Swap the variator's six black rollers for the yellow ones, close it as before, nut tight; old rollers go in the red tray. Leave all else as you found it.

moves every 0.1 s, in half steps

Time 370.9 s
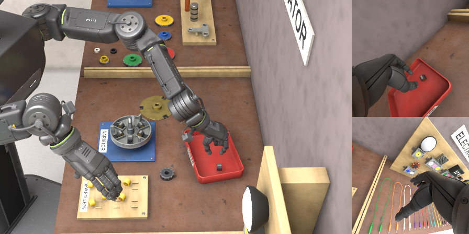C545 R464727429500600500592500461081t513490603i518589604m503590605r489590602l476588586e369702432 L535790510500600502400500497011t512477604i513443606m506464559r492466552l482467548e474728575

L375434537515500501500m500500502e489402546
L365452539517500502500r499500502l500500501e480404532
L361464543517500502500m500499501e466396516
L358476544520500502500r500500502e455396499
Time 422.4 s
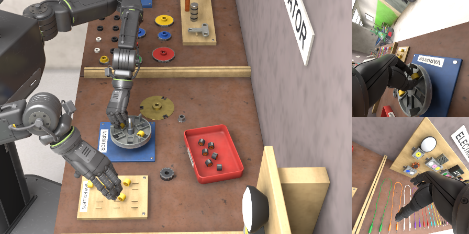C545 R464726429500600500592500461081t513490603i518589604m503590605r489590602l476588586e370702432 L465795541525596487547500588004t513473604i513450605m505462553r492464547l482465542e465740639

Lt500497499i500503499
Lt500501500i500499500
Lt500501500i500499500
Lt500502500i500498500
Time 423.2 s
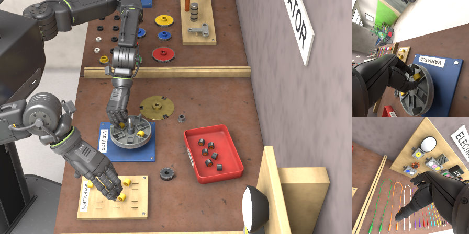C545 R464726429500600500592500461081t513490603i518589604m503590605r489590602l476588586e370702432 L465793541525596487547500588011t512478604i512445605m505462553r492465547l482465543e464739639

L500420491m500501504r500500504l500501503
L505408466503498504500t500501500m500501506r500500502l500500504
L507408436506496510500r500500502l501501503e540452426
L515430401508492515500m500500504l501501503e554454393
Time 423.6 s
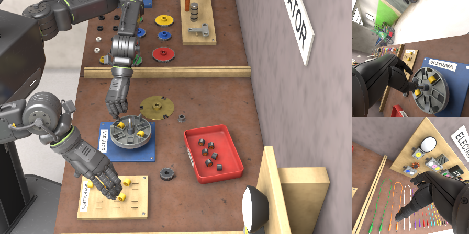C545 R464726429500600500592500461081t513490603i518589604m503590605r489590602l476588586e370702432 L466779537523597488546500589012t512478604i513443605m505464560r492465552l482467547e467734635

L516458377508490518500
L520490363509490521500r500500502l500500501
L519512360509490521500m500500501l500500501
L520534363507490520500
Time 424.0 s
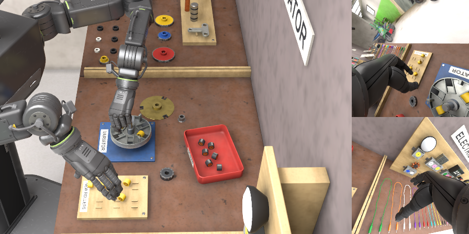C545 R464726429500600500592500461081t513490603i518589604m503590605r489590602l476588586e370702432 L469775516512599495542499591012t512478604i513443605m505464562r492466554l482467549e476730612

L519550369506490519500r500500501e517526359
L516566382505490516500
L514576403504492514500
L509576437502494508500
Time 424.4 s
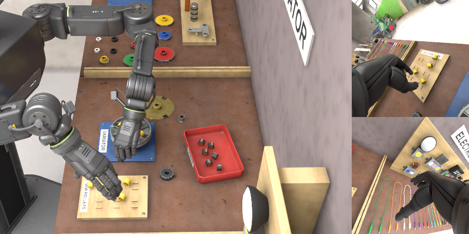C545 R464726429500600500592500461081t513490603i518589604m503590605r489590602l476588586e369702432 L471783498503600499538500593012t512478604i513443605m505464562r492466555l482467550e478735591

L504570468
L500554491
L500538500
hold
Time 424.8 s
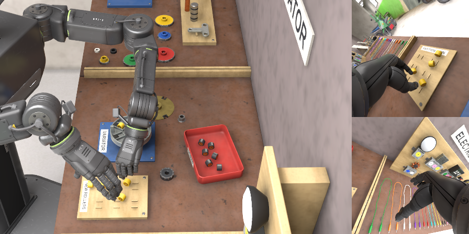C545 R464726429500600500592500461081t513490603i518589604m503590605r489590602l476588586e369702432 L472794491500600500536500593012t512478604i513443605m505464562r492466555l482467550e477741586

hold
hold
hold
hold
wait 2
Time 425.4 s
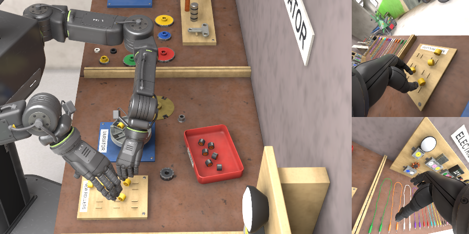C545 R464726429500600500592500461081t513490603i518589604m503590605r489590602l476588586e369702432 L472795491500600500536500593012t512478604i513443605m505464562r492466555l482467550e477742586

L502512505
L505526507500498500500
L505540507
L504542505
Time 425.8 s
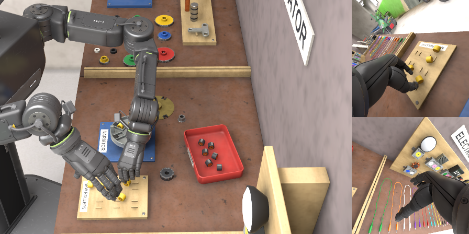C545 R464726429500600500592500461081t513490603i518589604m503590605r489590602l476588586e369702432 L473799492500600500535500594012t512478604i513443605m505464562r492466555l482467550e477744586

L501536503
L499524502
L498514504
L498506504
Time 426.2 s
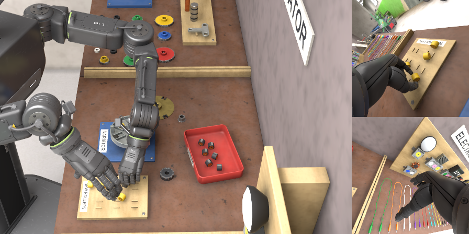C545 R464726429500600500592500461081t513490603i518589604m503590605r489590602l476588586e369702432 L473804492500600500535500594012t512478604i513443605m505464562r492466555l482467550e477746586

hold
hold
Lt501498500i500503500
L499500502t500496500i500505500
Lt500496500i500505500
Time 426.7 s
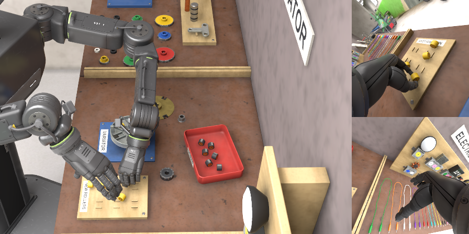C545 R464726429500600500592500461081t513490603i518589604m503590605r489590602l476588586e369702432 L473804492500600500535500594008t513476604i513447606m505464562r492466555l482467550e477747586

Lt500496500i500505500
Lt500497500i500505500
Lt500499500i500501500
Lt501497499i501505498
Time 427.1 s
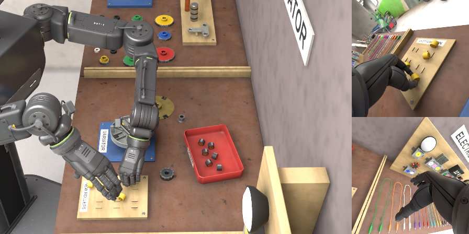C545 R464726429500600500592500461081t513490603i518589604m503590605r489590602l476588586e369702432 L473804492500600500535500594006t512475604i513449606m505464562r492466555l482467550e477747586

L498496504t501492498i502509497m500500498r500500498l500499498
L498484504t501488497i502512496m500500497l501500498e501488498
L499466506500498500500t501488496r499500498l501500498e503476504
L496448520497490496500t501488496i502511496m500500497r499500498l501500498e506458523
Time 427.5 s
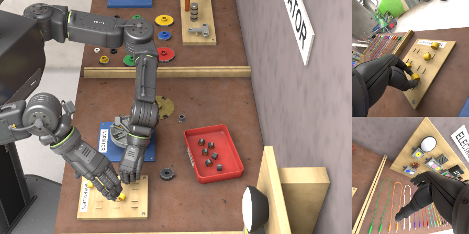C545 R464726429500600500592500461081t513490603i518589604m503590605r489590602l476588586e369702432 L473801492500600500534500594004t513473604i513451605m506464560r492466553l483467548e477745586

L492436536497478494500i502512496r500500498l500500498
L488438552497468489500m500500497r500500498l500500498
L485448562498462487500
L483460568498458487500m500500497r500500498l500500498
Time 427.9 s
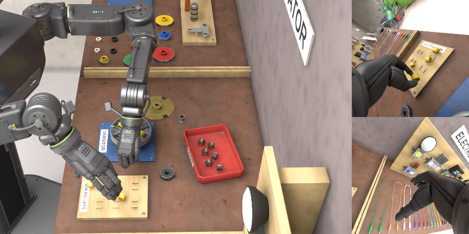C545 R464726429500600500592500461081t513490603i518589604m503590605r489590602l476588586e369702431 L472792500507600499517500598004t513473604i514451606m506463556r492466550l482467545e478735595

L483470570499456488500
L483476570499456488500
L482480567500456487500m500499498r500499498l500499499
L482484567500456487500e491480545
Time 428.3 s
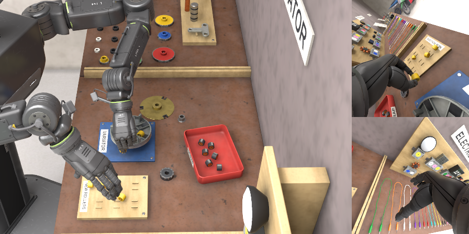C545 R464726429500600500592500461081t513490603i518589604m503590605r489590602l476588586e369702431 L469788511514599501493500600004t513473604i514451606m506463554r492465548l482466544e477729605

L482488567502456488500
L484492567502456488500
L484496567505456487500
L484502567505456487500
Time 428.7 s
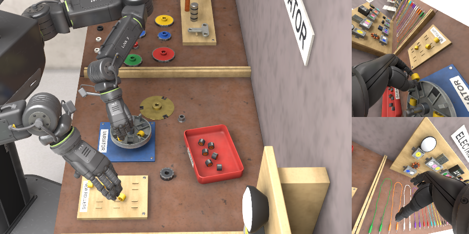C545 R464726429500600500592500461081t513490603i518589604m503590605r489590602l476588586e370702432 L467787522520598507468500595004t513473604i514451606m506462553r492465548l482466543e476727611

L484506567505456487500e497488505
L486514559506462489500e497480494
L489520546505470491500e499474486
L494524528e500478484
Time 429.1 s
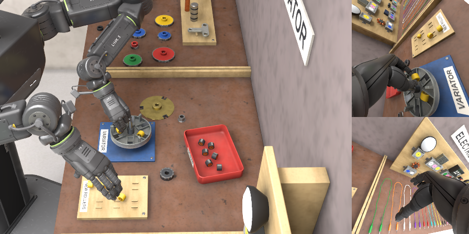C545 R464726429500600500592500461081t513490603i518589604m503590605r489590602l476588586e370702432 L465789531524596513450501587004t513473604i514451606m506462553r492465548l482466543e475725612

L497520514504490497500e501484482
Le500490487
L498506504
hold
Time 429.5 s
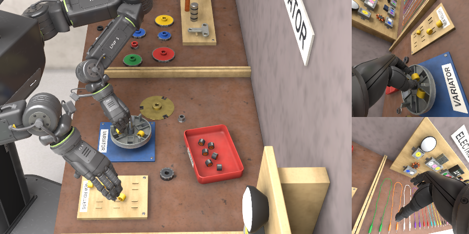C545 R464726429500600500592500461081t513490603i518589604m503590605r489590602l476588586e370702432 L465791533524596515447500585004t513473604i514451606m506462553r492465548l482466543e475723610

hold
Lt502489497r500499499l500499499
hold
hold
L500500500
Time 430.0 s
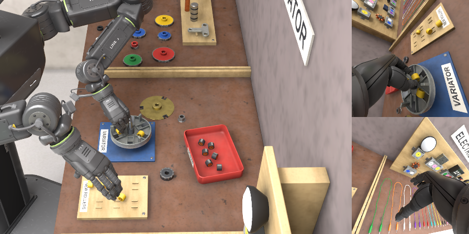C545 R464726429500600500592500461081t513490603i518589604m503590605r489590602l476588586e370702432 L465792533524596515447500585004t513474604i514451605m506462553r492464547l482465543e475723609

L500502500500498500500e499492490
L501506498e499488486
L500508500e499486486
L500510500498498499500e499490488
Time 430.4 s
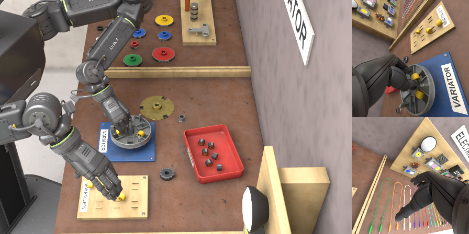C545 R464726429500600500592500461081t513490603i518589604m503590605r489590602l476588586e370702432 L465792532524596516447500585004t513474604i514451605m506462553r492464547l482465543e475722608

L499512502
L499512502
L499512502
L499508502
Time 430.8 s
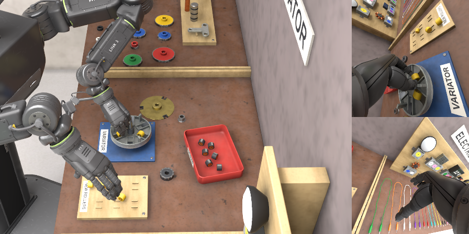C545 R464726429500600500592500461081t513490603i518589604m503590605r489590602l476588586e370702432 L465794532524596515446500584004t513474604i514451605m506462553r492464547l482465543e475722607

hold
hold
L499500502
hold
hold
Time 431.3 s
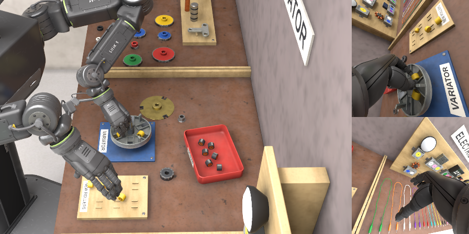C545 R464726429500600500592500461081t513490603i518589604m503590605r489590602l476588586e370702432 L465795532524596515446500584004t513474604i514451605m506462553r492464547l482465543e475722607

Lt501494498i500506498
L499498502t500499500i500499500
Lt500501500
Lt500501500i500498500
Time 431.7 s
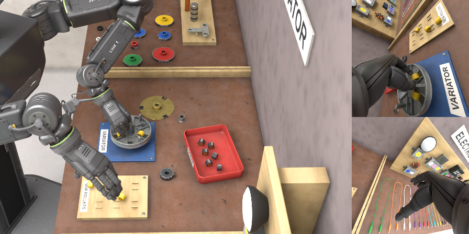C545 R464726429500600500592500461081t513490603i518589604m503590605r489590602l476588586e370702432 L465795532524596515446500584006t513475604i513449606m506462553r492464547l482465543e475722607

Lt500502500i500498500
L499496502t500503500i500498500
L497482501t500504500i499495500m500500502r500500502l500501503
L498468495499504502500t500502500m500503504r500501503
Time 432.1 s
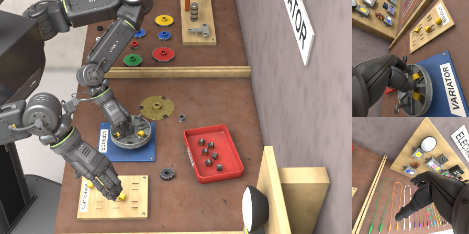C545 R464726429500600500592500461081t513490603i518589604m503590605r489590602l476588586e370702432 L465794532524596515446500584011t513478604i513446606m506462554r492464547l482465543e475722607

L500458475498516504500m500501506r500502506l501501505
L501458453496528507500m500500503l500500503
L502466433495540509500m500500502r500500503l500500502e496476486
L503474422496546512500m500500502r500500502l500500501
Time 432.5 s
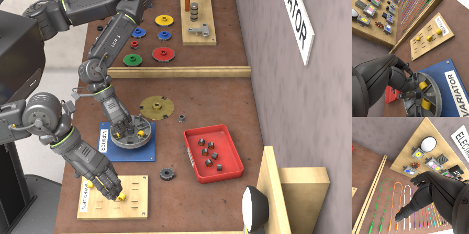C545 R464726429500600500592500461081t513490603i518589604m503590605r489590602l476588586e370702432 L465788526523597511457500590013t513479604i513443606m506464558r492466553l482466548e474718607

L504482416495548513500l500500501
L504488416495548513500m500500502r500500502l500500501
L504494416495548513500m500500502l501501502
L504498416497550514500
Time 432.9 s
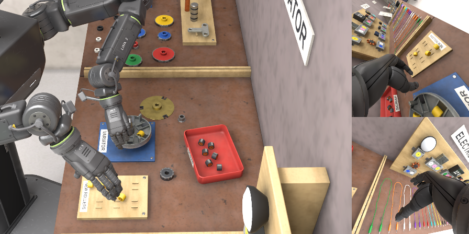C545 R464726429500600500592500461081t513490603i518589604m503590605r489590602l476588586e370702432 L466786512518598505483499598012t513479604i513443606m506464561r492466555l482467549e474716601

L505500414497550514500
L505502414497548514500m499499501
L506506413497548514500
L506510413500548513500
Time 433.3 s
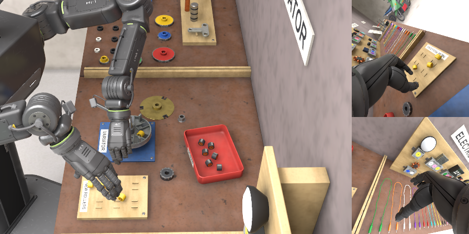C545 R464726429500600500592500461081t513490603i518589604m503590605r489590602l476588586e369702432 L467787498510599501510498599013t513479604i513443606m505464562r492466556l482467550e475718590

L506514413500548513500
L504520416500548513500
L501528428501542512500
L500534441500536509500
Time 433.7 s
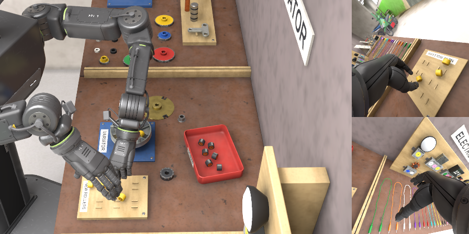C545 R464727429500600500592500461081t513490603i518589604m503590605r489590602l476588586e369702432 L468790483503600500536499593013t513479604i513443606m505463562r492466556l482467550e475731577

L498532462500524504500
L498526483
hold
L499506502
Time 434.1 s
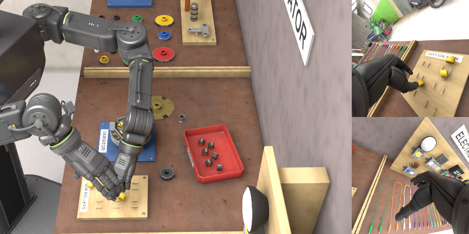C545 R464726429500600500592500461081t513490603i518589604m503590605r489590602l476588586e369702432 L468794478500600500545500589013t513479604i513443606m505463562r492466556l482467550e474738571

L499500502500500500500
hold
hold
hold
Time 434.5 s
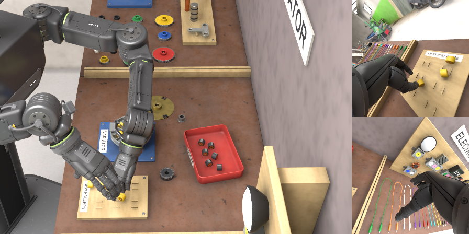C545 R464726429500600500592500461081t513490603i518589604m503590605r489590602l476588586e369702432 L468795478500600500546500589013t513479604i513443606m505463562r492466556l482467550e474739571

hold
L502512505e500502500
L505526507497498501500
L505538507
L503542506
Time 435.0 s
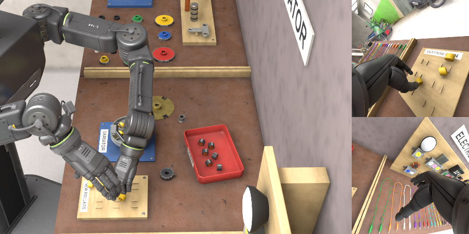C545 R464726429500600500592500461081t513490603i518589604m503590605r489590602l476588586e370702432 L469798479500600500545500589013t513479604i513443606m505463562r492466556l482467550e474740571

L502536505
L501526503
hold
hold
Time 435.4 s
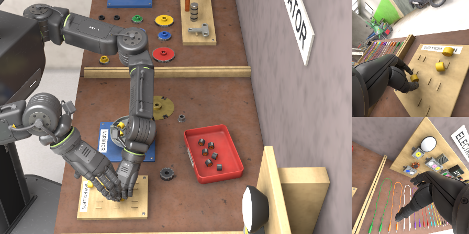C545 R464726429500600500592500461081t513490603i518589604m503590605r489590602l476588586e369702432 L469803479500600499545501589013t513479604i513443606m505463562r492466556l482467550e474743571

hold
hold
L498500504t500497500i500504500
Lt500495500i500506500
Li501507500
